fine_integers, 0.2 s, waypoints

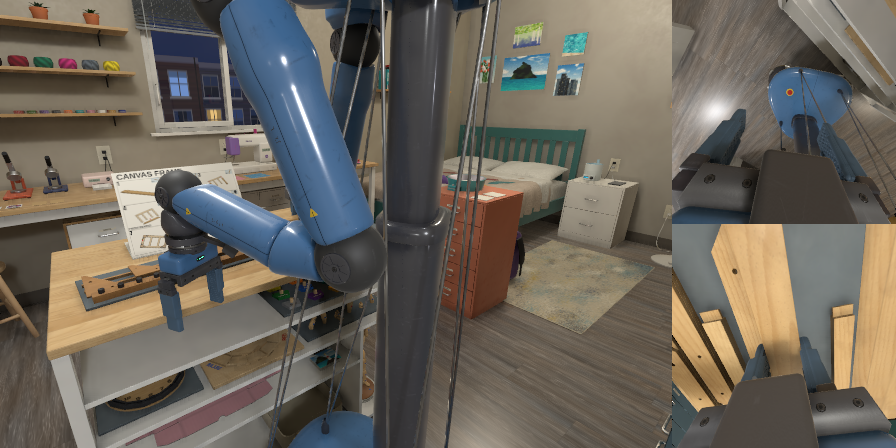R 401 -484 79, -1 -1 -100, 87 -49 0, 40. L 236 205 115, 0 0 -100, 0 -100 0, 94. Base. Camera -233 635 472, 37 -87 -31, -92 -39 -1
40078,-48446,7915,27118,15768,-147,3967,23559,20534,11519,-31407,-2,10,9400,0,0,0

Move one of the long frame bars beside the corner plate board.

40770,-41915,7748,27146,15803,-92,2967,23555,20554,11518,-31416,-1,4,9400,-2,-6,5
